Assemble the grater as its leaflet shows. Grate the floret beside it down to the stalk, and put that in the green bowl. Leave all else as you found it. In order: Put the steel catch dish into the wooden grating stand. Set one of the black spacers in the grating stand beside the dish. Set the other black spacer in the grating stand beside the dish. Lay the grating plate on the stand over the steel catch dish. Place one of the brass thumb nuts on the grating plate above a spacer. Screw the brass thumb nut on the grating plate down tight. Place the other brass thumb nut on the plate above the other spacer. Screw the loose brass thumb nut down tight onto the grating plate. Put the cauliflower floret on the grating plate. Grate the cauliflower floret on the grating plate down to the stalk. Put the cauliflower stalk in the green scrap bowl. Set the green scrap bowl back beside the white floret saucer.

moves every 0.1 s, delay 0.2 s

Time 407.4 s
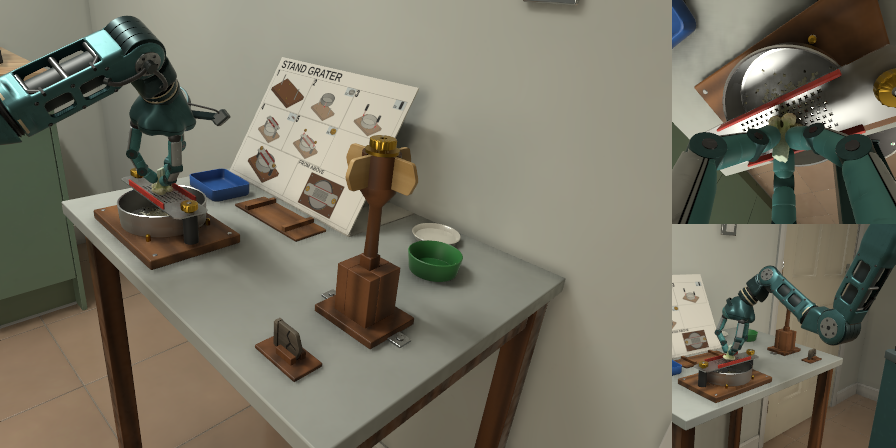C525 R434580446485598515471511405007t500487651i509505650m489506652e388545383

R488508512t499515492i489492493m516483487
R482505518t499515492i489493493m516483487
R480502520t499515492i490493494m516483487
R479503521t499517491i487491492m518482485
R480501520t499519489i484490490m521480482
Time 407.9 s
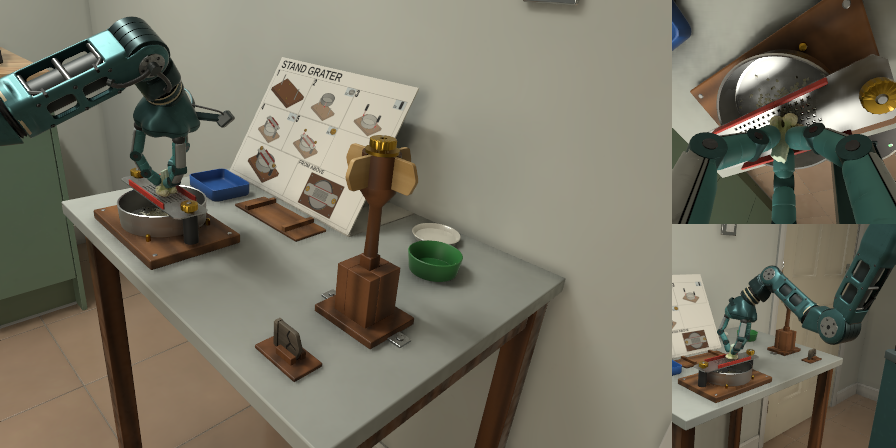C525 R433581448486598515471511405008t500487651i509505650m489506652e387545383

R483497518t499521487i481488487m524479479
R493497509t499521487i481488487m524479479
R507500494t499516491i488492493m517482486
R518505480t499514492i490493494m515483487
R522504475t499515492i490493494m516483487
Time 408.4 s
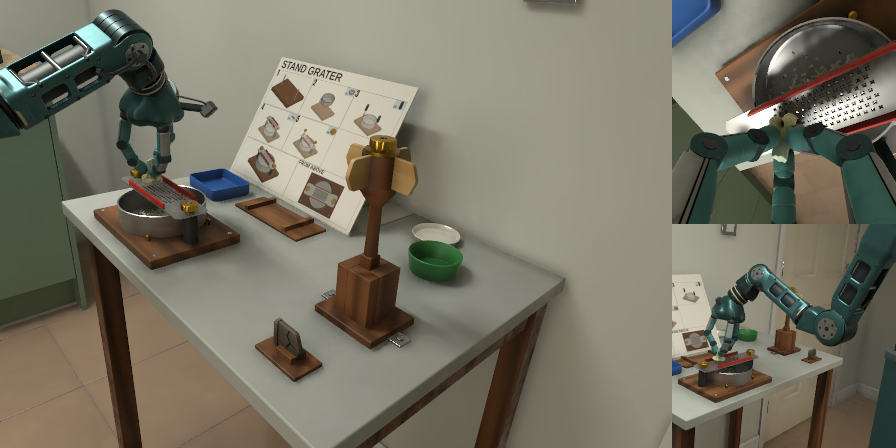C525 R425579456486598515471510405007t500488651i509505650m489506651e384545386

R523499475t499515492i490493494m516483487
R522494477t499514492i490493494m516483487
R517493483t499514492i490493494m515483487
R509496491t499514492i490493494m515483488
Rt499514492i490493494m515483488
